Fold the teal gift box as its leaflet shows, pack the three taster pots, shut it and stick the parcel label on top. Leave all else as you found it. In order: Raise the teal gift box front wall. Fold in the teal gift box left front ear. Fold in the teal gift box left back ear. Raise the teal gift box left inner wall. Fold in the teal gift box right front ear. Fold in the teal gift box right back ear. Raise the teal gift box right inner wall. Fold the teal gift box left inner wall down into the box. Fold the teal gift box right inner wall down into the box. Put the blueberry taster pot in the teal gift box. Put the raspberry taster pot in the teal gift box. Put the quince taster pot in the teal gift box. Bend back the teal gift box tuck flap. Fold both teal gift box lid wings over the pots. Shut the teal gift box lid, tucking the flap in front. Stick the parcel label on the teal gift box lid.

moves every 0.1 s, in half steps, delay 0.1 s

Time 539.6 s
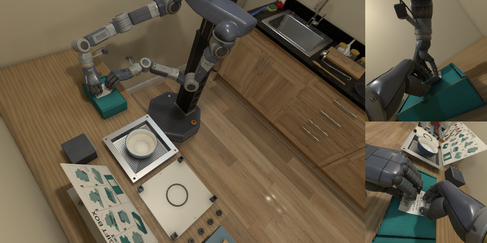C554 R430735444506600507544503410019t515529624i521564625m504562624r487566622l473567609e451684528 L442733452446571455554571545015t516467624i521437624m504437625r488438621l473438609e562731479

Lt499510501l499494500
Rm500514505 Lt499508500m500499500r500498500
L500500500i500499500
R501516504t500499500m499515505 L500500500
R501516504 L500498498t499505501
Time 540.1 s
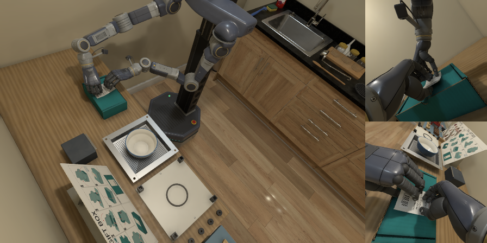C554 R430735444506600507544503410019t515529624i521564625m504563624r487566622l473567609e451684528 L442732452446571455554571545025t515474623i521435625m504435625r488434621l472432609e561730479

Rr500499500 L497498496t499504501
Rm499515506 L497496496t499503501
L502496498t499501501
Rm499515506 L506496503t499499501
Rm499516506 L516496512t500496500
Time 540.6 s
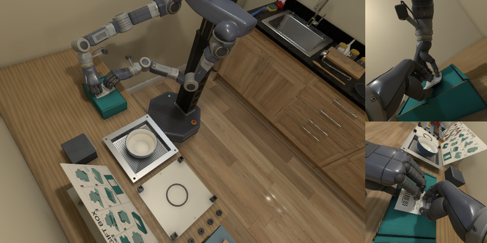C554 R430735444506600507544503410020t515529624i521564625m504563625r487565622l473567609e451684528 L442731452446571455554571546027t514477625i521434625m504435625r488434621l472432609e561730479

L525496519t501495500
L531496520
Rm498517506 L540494513
L552492499
L564492481
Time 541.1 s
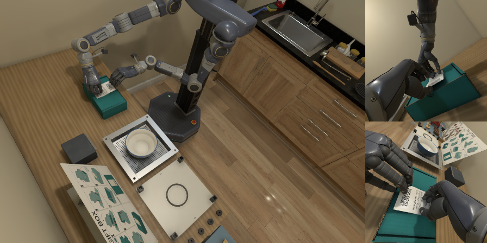C554 R430734444506600507544503410020t515529624i521564625m504564625r487565622l473567609e451684528 L452730455446571455554571545022t515472625i521434625m504435625r488434621l472432609e570733480

Rm499517506 L572490466
L558492468
Rm499518506 L526496484
L505500495
hold
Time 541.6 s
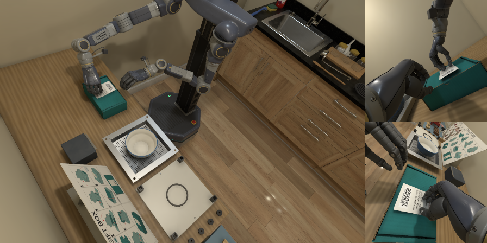C554 R430734444506600507543503410020t515529624i521564625m504564625r487565622l473567609e451684528 L464728450446571455554571545022t515472625i521434625m504435625r488434621l472432609e582733480

hold
Rm499519505
hold
L498502500
Rm499519506
hold
L502500498
